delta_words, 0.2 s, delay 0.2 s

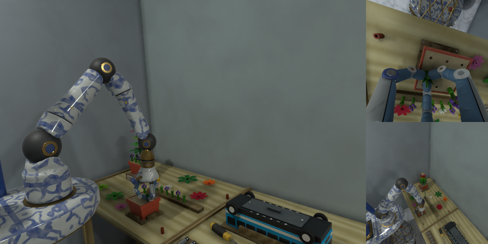R -181 515 1037, -8 100 1, -50 -5 86, 7, tips 0 -12 131, 10 6 132, -10 6 132. Base. Camera 599, -1 18 98, 100 6 0

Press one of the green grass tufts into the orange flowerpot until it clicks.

R down 13 tipaway 0 close 2t500514489i480489482m520489482 B500500500
